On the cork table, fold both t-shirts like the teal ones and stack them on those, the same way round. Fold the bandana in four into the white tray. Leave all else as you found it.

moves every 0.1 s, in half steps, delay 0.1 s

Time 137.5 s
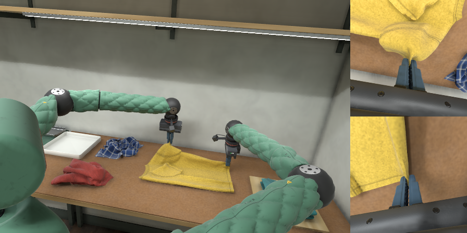C520 R581659513502599516511484598004e599592379 L504642530502598518401499515003e382576480

R497488485515500499500 L492480449515500499500e493486496
R497488487515500497500 L492484447515500497500e493482494
R497492485515500497500 L492490445515500497500
R495494485515500499500 L492494445516500500500
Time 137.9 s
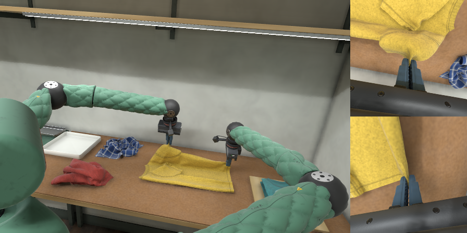C520 R580658510503596526510474596004e602592371 L503638520503596529401499515003e377569478

R497496485515500499500 L492500447515500499500
R495498486515500499500 L494504447515500499500
R497500487515500497500 L492508449515498497500e509490496
R497500485513500499500 L493512449515498499500e514490495
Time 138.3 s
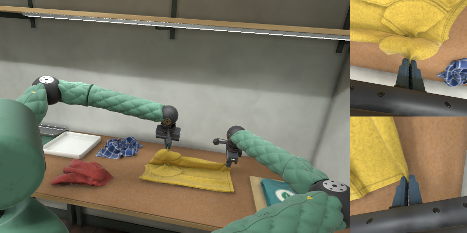C520 R580657508504593536510463592004e606594364 L502638508504592540401498515003e375564476

R497500485511500498500 L493516451513500499500e515496497
R497502487511500498500 L493522453513500499500e516502500
R495502488511500498500 L494524457510500500500e516506502
R496504489510500500500 L493530459508500500500e522512503
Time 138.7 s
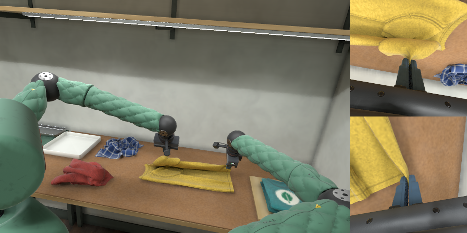C520 R580658505505589545510455589004e608595358 L501642498505587549401498514003e375560475

R496506491510498500500 L494532464508500500500e524512504
R496508491509500498500 L496536466508500500500e526514504
R498508491 L495538468506500499500
R498508491504500499500 L494540472504500499500
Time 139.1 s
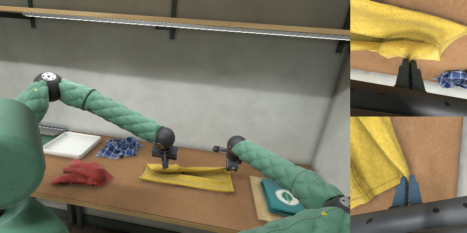C520 R579660503505586551509449586004e610597354 L500649490505584555401497514003e378561474

R497508493 L495540478504500499500
R496510493 L496540481
L497524487e519518505
hold
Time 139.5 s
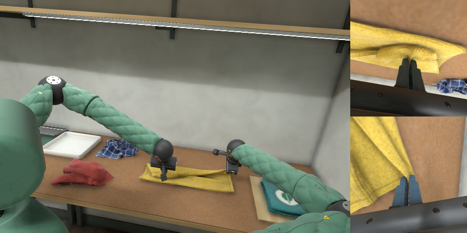C520 R579663502506585552509447585004e611599352 L500659486506582557401497514003e381565476

hold
hold
hold
L498498500
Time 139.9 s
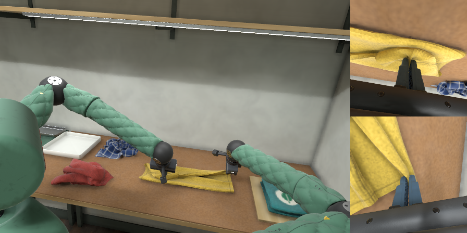C520 R579663501506585552509448585004e611599352 L499660485506582557401497514003e382564476

L498492501498500501500
L498478508493504503500
L499464512491506502500
L499460514489508502500
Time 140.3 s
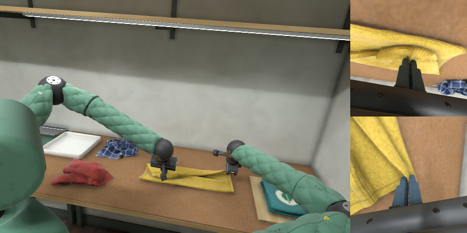C520 R579663502506585552509448585004e611599352 L500657486506584554401496516003e381564476

L498462516489508502500
L496462516489508502500e487500501
L498464518489508504500
L500466525488508505500
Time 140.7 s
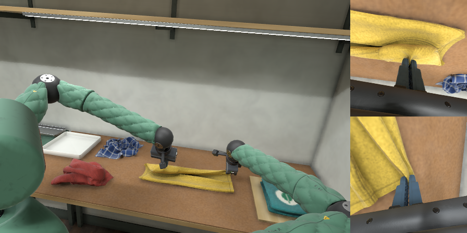C520 R579663502506585552509448585004e611599352 L500650490508588547403496522003e376563476

L501472531486510507500
L500474535486512507500
L500474535486512505500
L500474533486510505500
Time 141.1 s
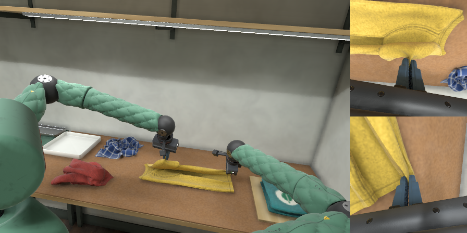C520 R579663502506585552509448585004e611599352 L500644497506592538405494530003e373564476

L500474535486510507500
L500472533486512507500e519516505
L500476533486514507500e519516505
L501484537488518505500
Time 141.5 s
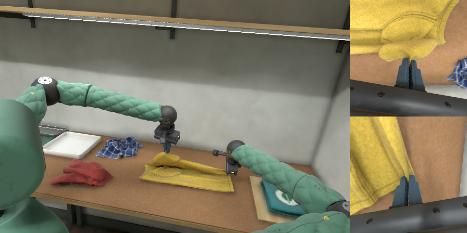C520 R579663502506585552509448585004e611599352 L501639504504596527408494539003e373566477

L503492540488522505500
L501496541486524505500
L501494539486524505500
L501494539488524505500
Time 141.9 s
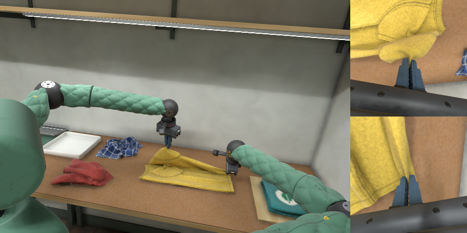C520 R579663502506585552509448585004e611599352 L502638513504599516416494553003e375570478

L501494537488522505500
L501492539488524507500e542530504
L501498541488526505500e544530504
L501510539493528504500e542536506
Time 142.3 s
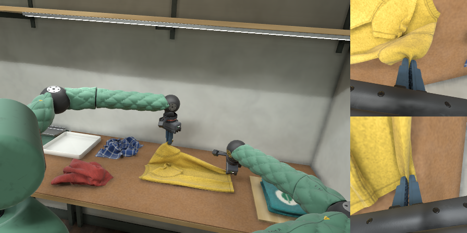C520 R579663502506585552509448585004e611599352 L503637521501600507427496568003e379575480

L501518541496530501500e539542507
L503520542498532501500e542544506
L503520542498532501500e544542504
L503520542496532501500e549538501
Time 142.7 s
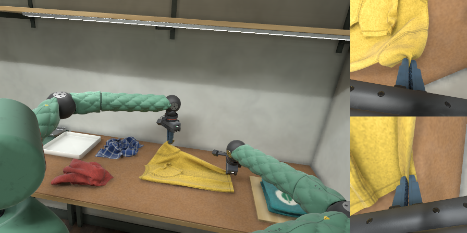C520 R579663502506585552509448585004e611599352 L504642530501600502443499582003e384581481

L500514527498530501500
L496496499502530500500
L494482474506532501500
L491478467506532501500
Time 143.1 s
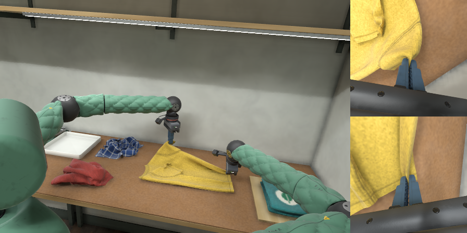C520 R579663502505585552509448585004e611599352 L504644534500600501463499593003e388584481

L493480468504532501500
L495482468504532501500
L496486466506528499500e498496500
L495492462510522500500
